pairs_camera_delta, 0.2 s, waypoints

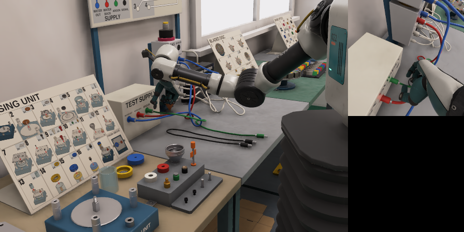R -63 -38 1411, -41 88 25, 51 0 86, 13, tips 17 27 106, 17 67 108, 7 43 73, -10 41 61, -22 40 57. Base. Camera 548, -4 -94 -34

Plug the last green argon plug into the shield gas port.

position x=+18 y=-7 z=-28 rotation rx=-4.5 ry=-12.7 rz=-8.6 grip=-1 thumb thumb_x=+0 thumb_y=+1 thumb_z=+0 index index_x=+0 index_y=+0 index_z=+0 middle middle_x=+0 middle_y=+0 middle_z=+0 ring ring_x=+0 ring_y=+0 ring_z=+2 little little_x=+0 little_y=+0 little_z=+1 | base forward=+0 left=+0 turn_left=+0.0
